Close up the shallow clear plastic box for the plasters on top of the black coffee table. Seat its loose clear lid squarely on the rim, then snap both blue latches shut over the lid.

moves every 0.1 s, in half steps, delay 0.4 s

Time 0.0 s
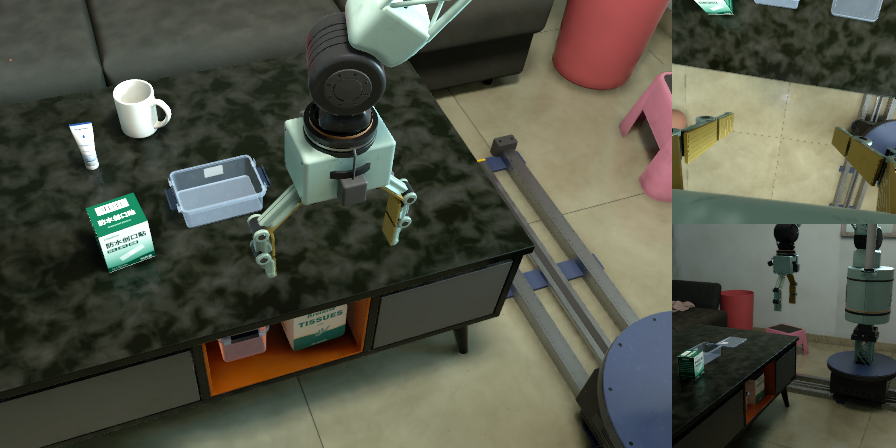C549 R508704414500600500594500535176e585531419

hold
B502500500
B506500502
B511500504
B518500506
B524500507
B530499509
B535499511
B541499512
B546498514
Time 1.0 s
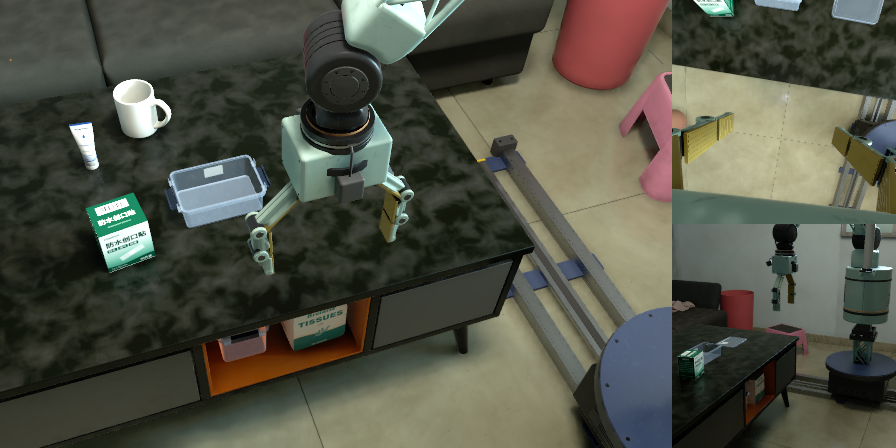C549 R506704416500600500593500536176e583531423

B551497515
B555497517
B559496518
B562495519
B565494520
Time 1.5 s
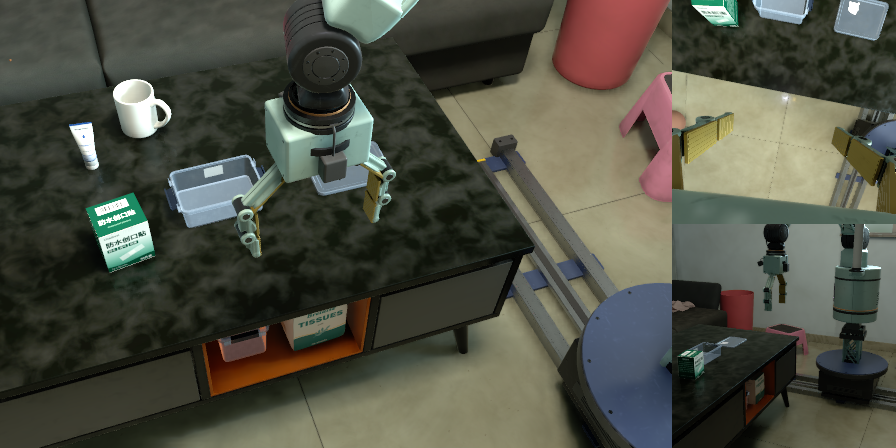C549 R501704425500600500592500540176e578531434

B568492521
B571491522
B573490522
B574489522
B574487522
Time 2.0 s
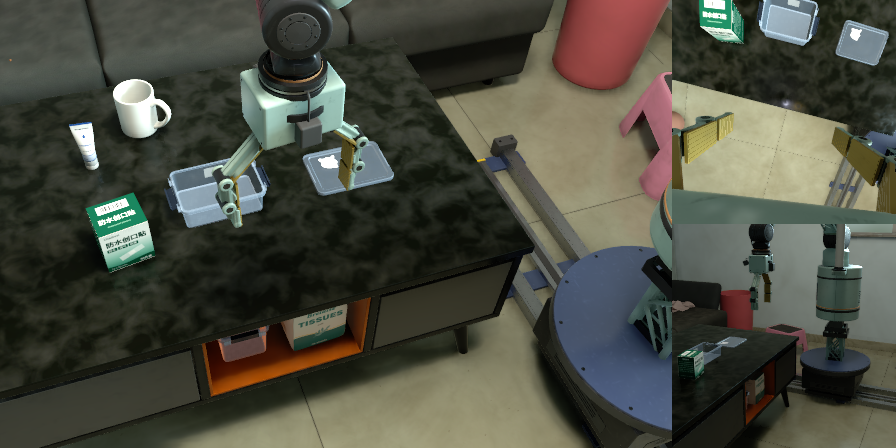C549 R492704440500600500589500545176e568531454

B574486523
B574485523
B573484523
B571482522
B569482522
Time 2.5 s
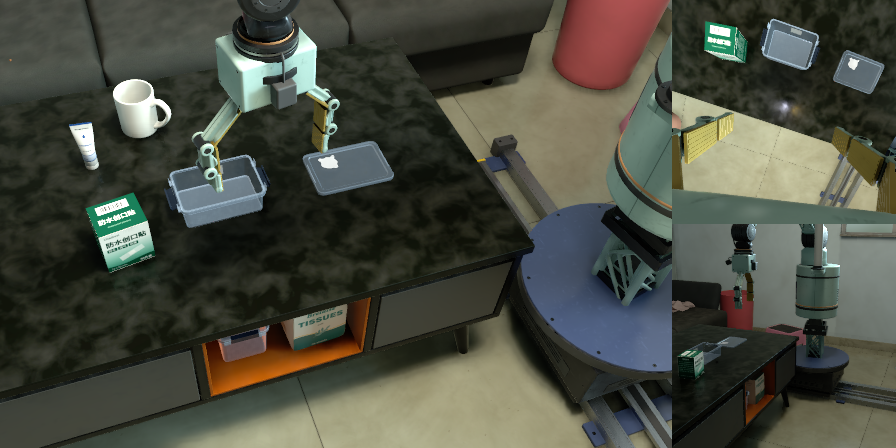C549 R481704462500600500585500553176e555531484

B567482521
B564482520
B560481519
B556482518
B552482517
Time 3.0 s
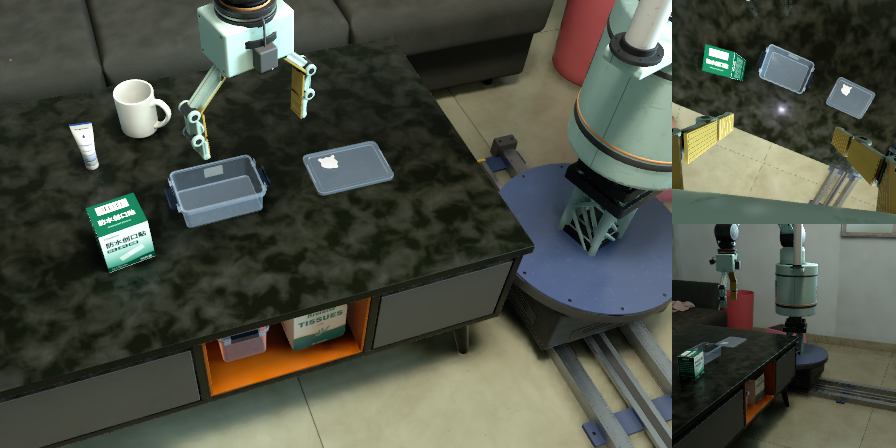C549 R473704481500600500580500560176e545531509

B547483515
B543484514
B538486512
B533487511
B528489509
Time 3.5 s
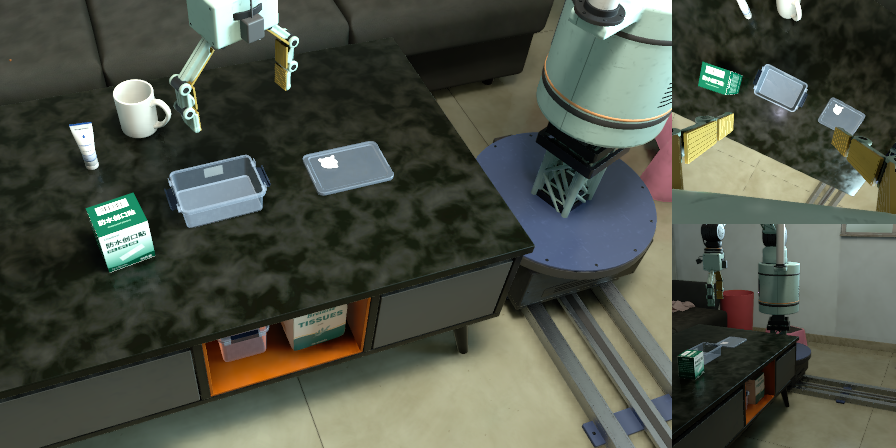C549 R467704497500600500576500565176e537531530

B522491507
B517493505
B511496504
B505498502
hold
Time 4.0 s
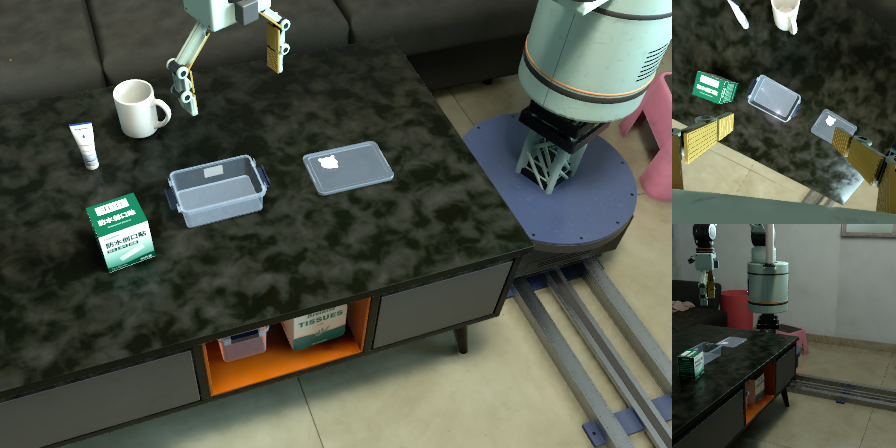C549 R464704506500600500574500568176e534531540

hold
hold
hold
hold
R500508500e500508500
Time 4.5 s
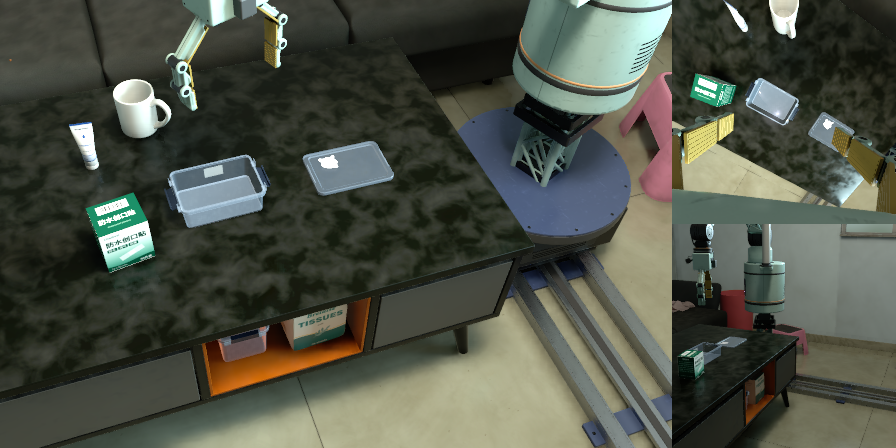C549 R463704509500600500573500568176e532531544

R500520500e500520500
R500534500e500534500
R500536500e500536500
R500526500e500526500
hold
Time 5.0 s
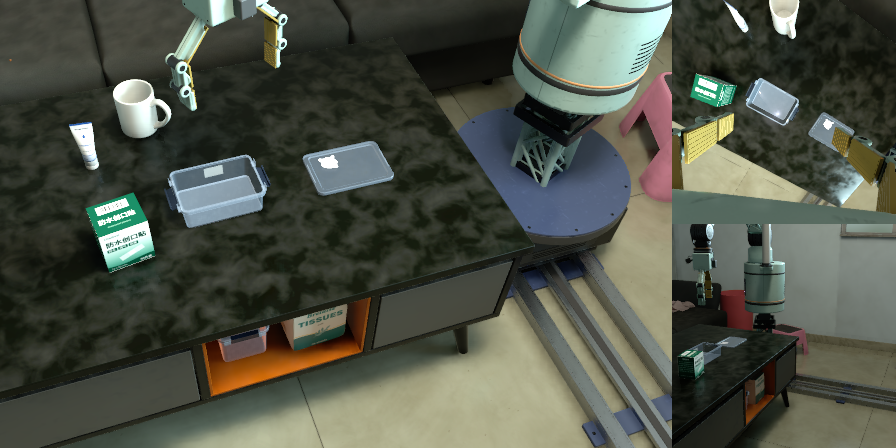C549 R463705509500600500573500568176e532531543

hold
hold
hold
hold
R510506504500494500500
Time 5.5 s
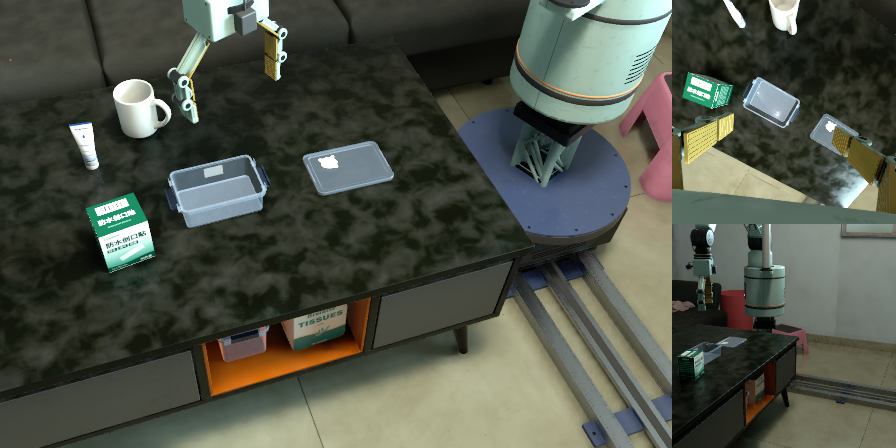C549 R463711509500600500573500568176e532538544

R521514509500488500500
R536524514500482500500
R545530516500476500494
R556536521500470500500
R561540523500466500500
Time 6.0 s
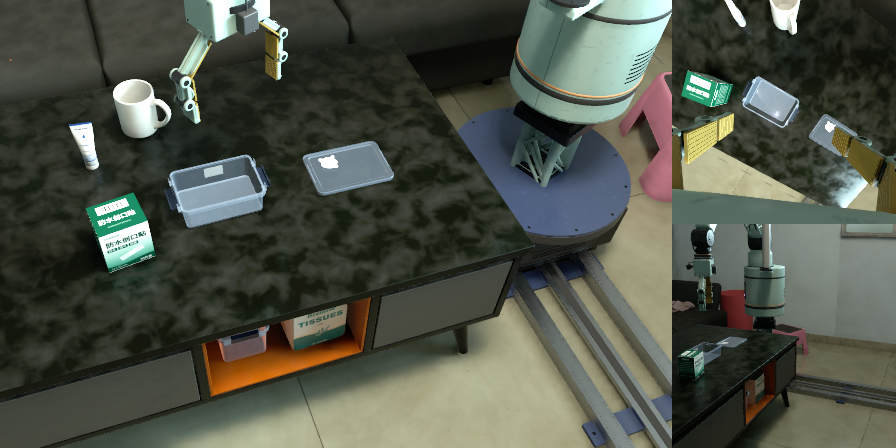C549 R465713510500600500570500571176e533537544

R563542524500464500500
R564542526502464499495
R564540526501466497500
R563542524501466497500
R562542525501466497500
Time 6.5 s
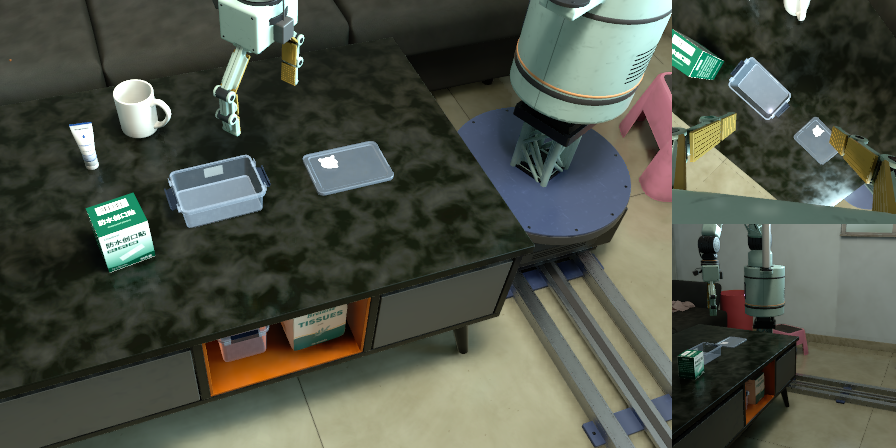C549 R479722515499600500548501588170e534536543

R563542524501466497495
R564542526501466497500
R562542527500466500496
R560544526500466500500
R559548524502464499500
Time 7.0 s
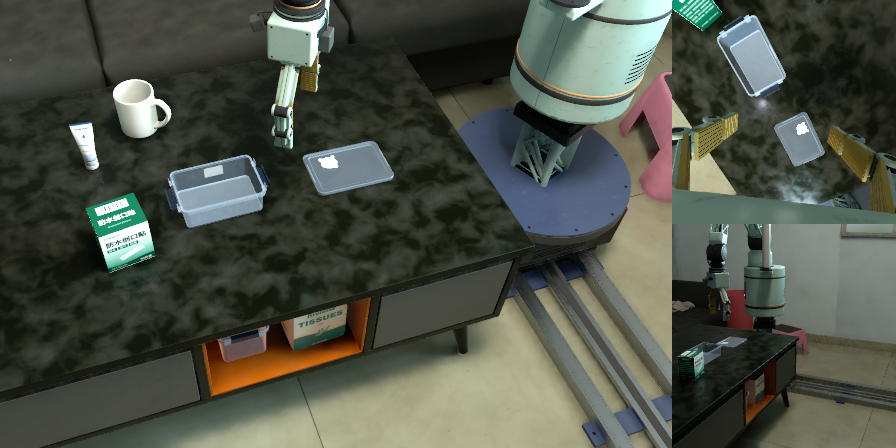C549 R495733522500600500518500598160e533538541

R558554522501464497500
R556560521501466497500
R549562521502470499500
R543562517500474500500
R530548512500482500500
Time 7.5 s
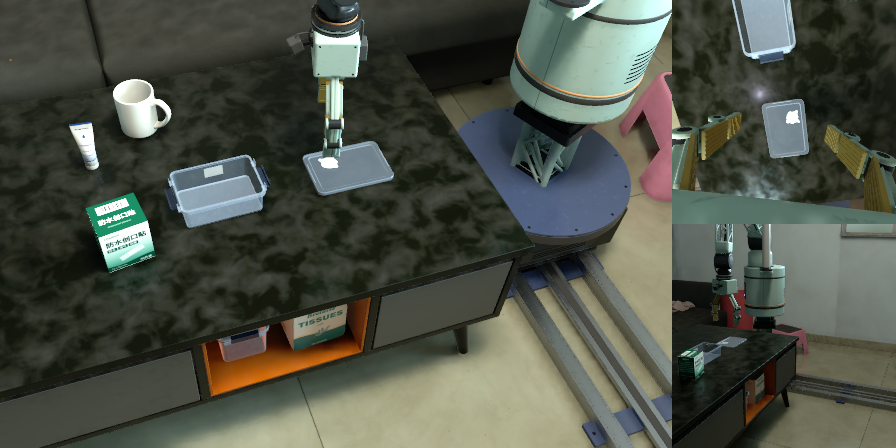C549 R511745528499600500486500599156e530544538

R520532507502490499500
R510514503502494499500
hold
R500500500499500498500
hold
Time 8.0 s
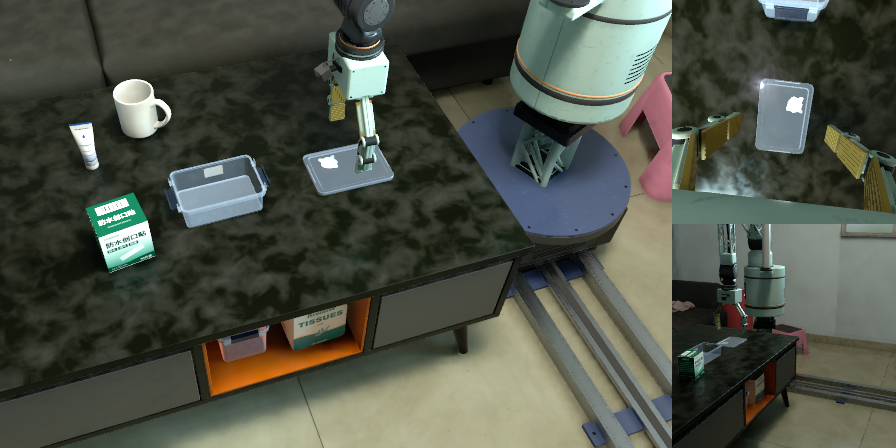C549 R521759532499600500466500594156e524556533

R498500501
hold
hold
R499514498500500500493
R499528498500500500482
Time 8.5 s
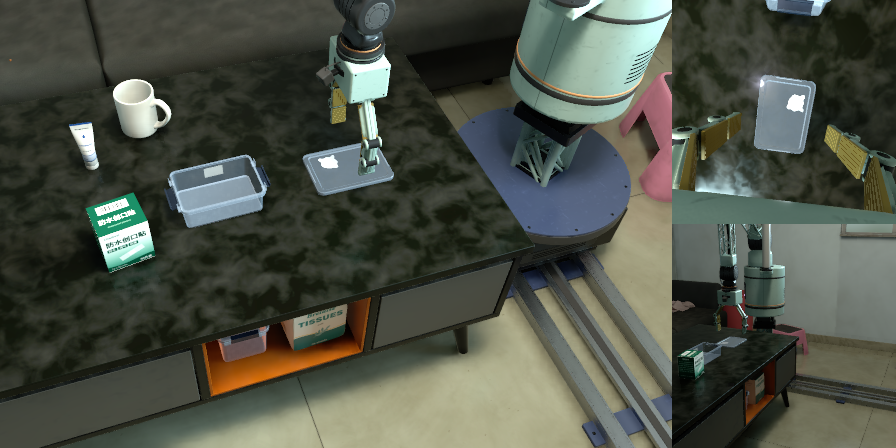C549 R521759532500600500465500594156e524557533

R499540496
R497542499
R497538497
R497532499
R500524500
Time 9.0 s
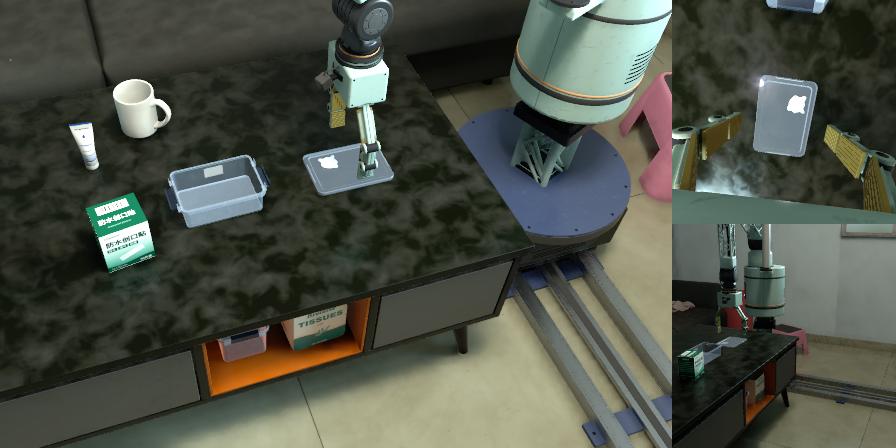C549 R521764532501600500465500594143e522561532

R500520500
R500512500
hold
hold
R500498500501500502483
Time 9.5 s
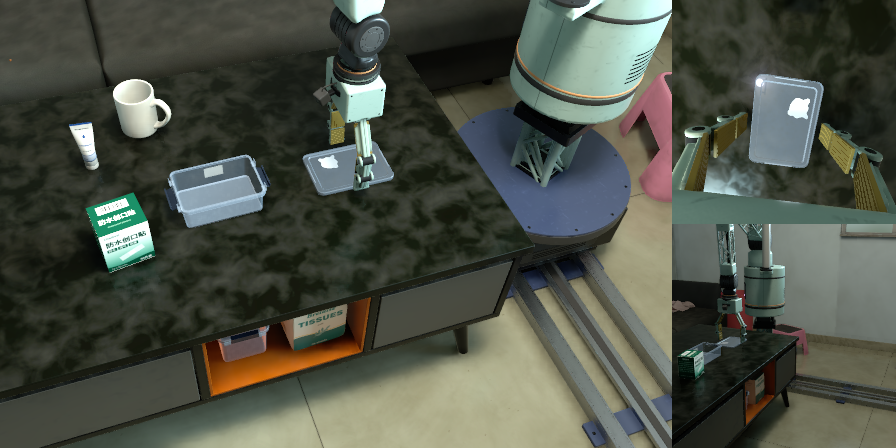C549 R520772531501600500466500594138e518569530

hold
hold
hold
hold
hold
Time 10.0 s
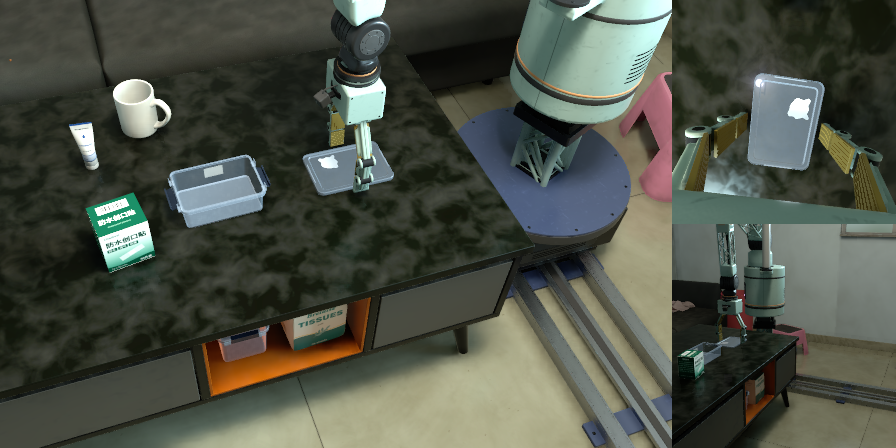C549 R520772531500600500465500594138e518570530

hold
R500500500500500500497
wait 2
R497484497
R487468494
R464452486
R441448476
R425442467499500498500
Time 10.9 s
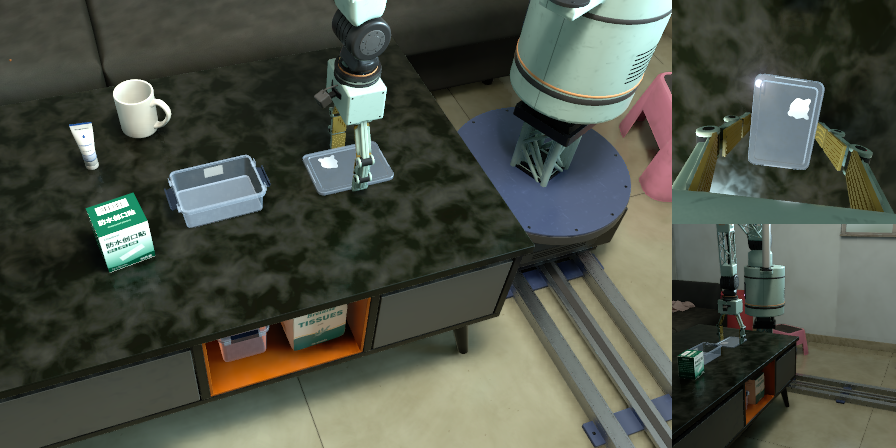C549 R520771531500600500466500594123e519569530

R417442464
R410448463500498500500
R405456462
R403472461
R399482458499498503500
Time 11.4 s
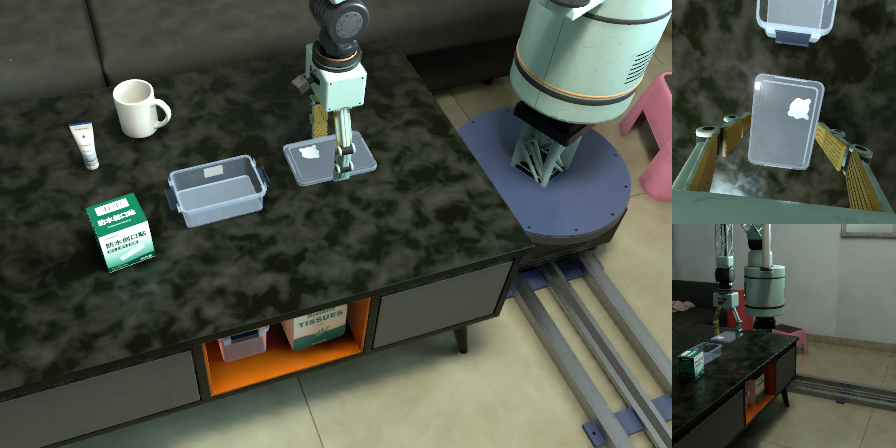C549 R508759526500600500465500594123e522559534

R397494457
R397498457499498503500
R397502457
R401502457
R414506463
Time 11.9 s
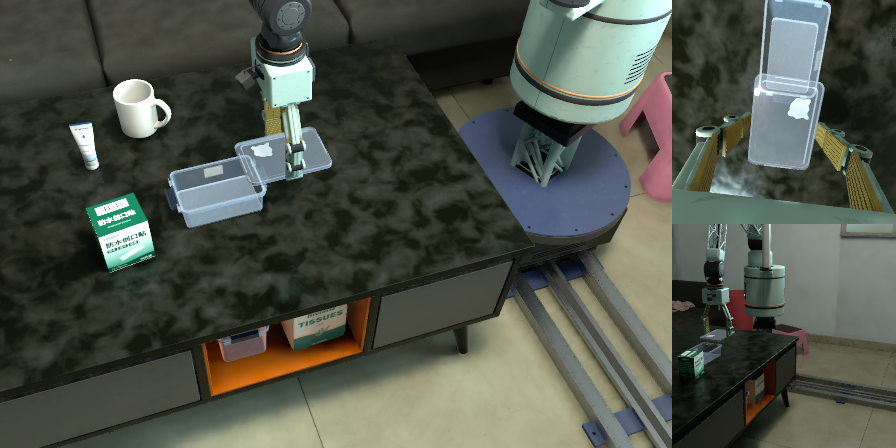C549 R483751516501600500464500593123e522556536

R430512470498498505500
R451520479
R471520486
R487514494
R497506497
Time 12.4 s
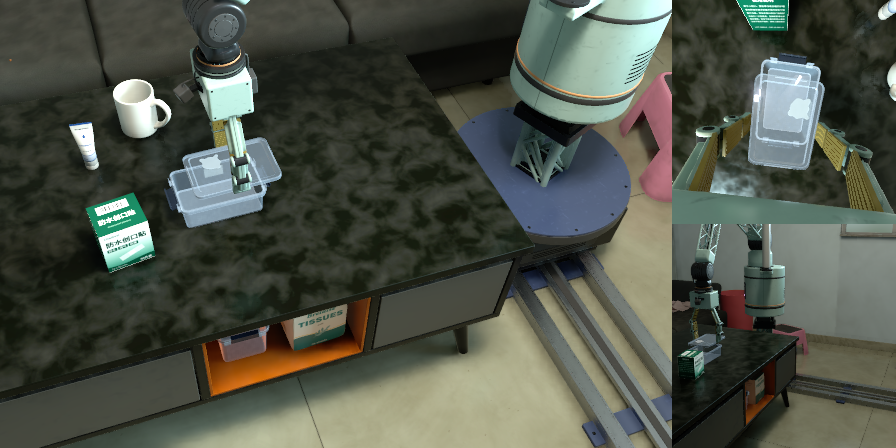C549 R458751506502600501463500593123e517568535

hold
hold
hold
hold
R500504500
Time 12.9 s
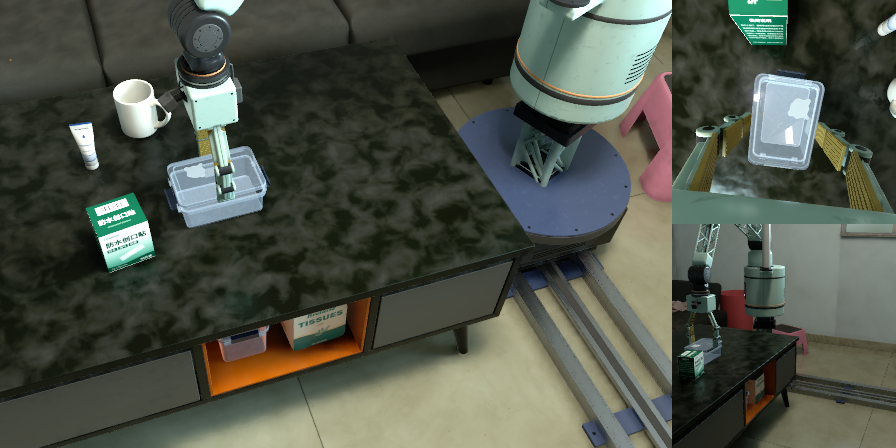C549 R453754503500600500463500593123e514574534

R500508500
R501512502
R500512500
R500512500
R500512500
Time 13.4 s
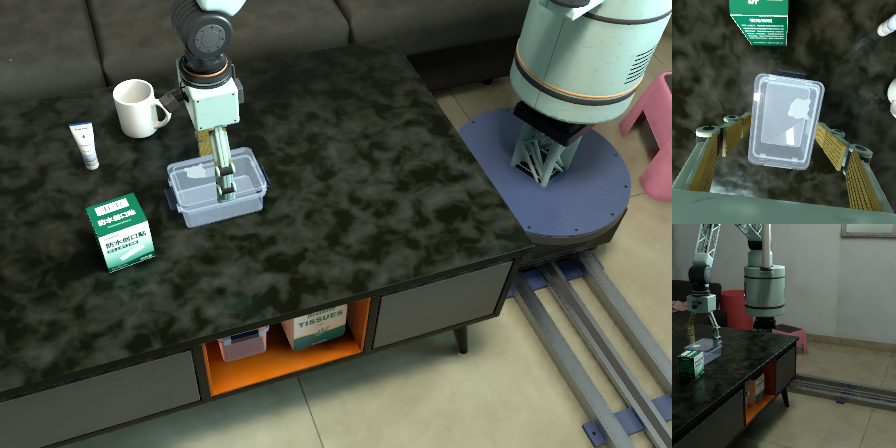C549 R453755503500600500463500593123e514574534

R500512500
R500510500
R500512500
R500510500
R500508500
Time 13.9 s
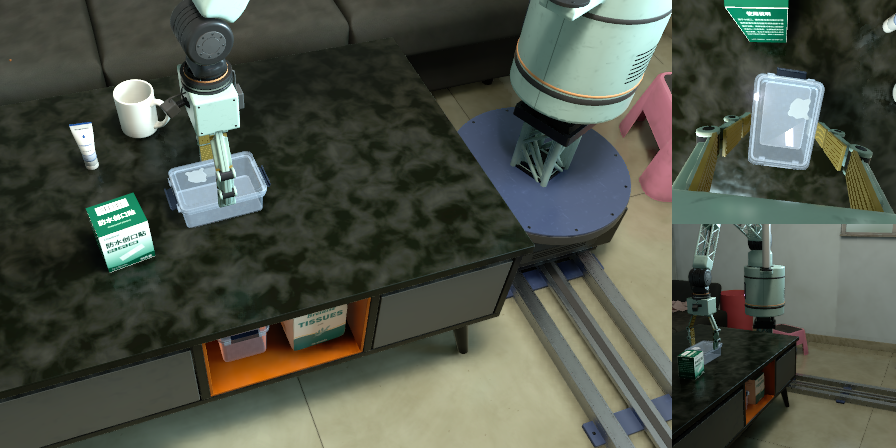C549 R453758504500600500463500593123e513577534

R500500500
hold
hold
hold
R502500499
hold
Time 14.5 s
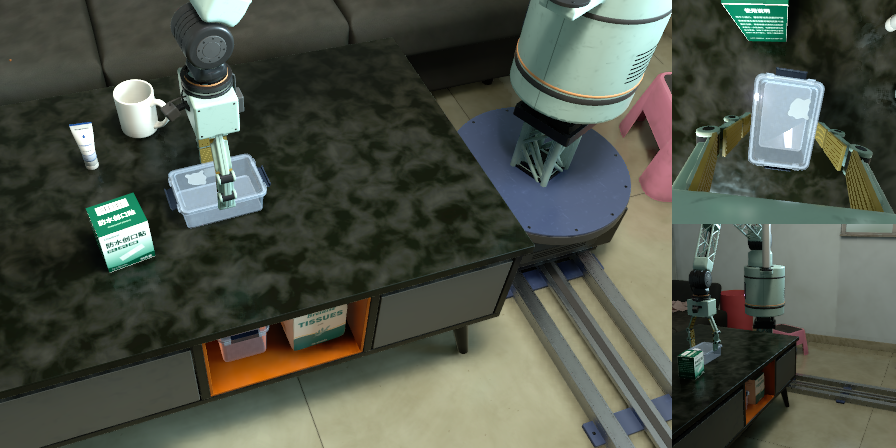C549 R453759503500600500463500593123e513578533

R502500499500502500500
R505500502500508500500
R512500504500516500500
R520500507500522500500
R525500509500526500500
R525500509499528498500
R521500509499524498500
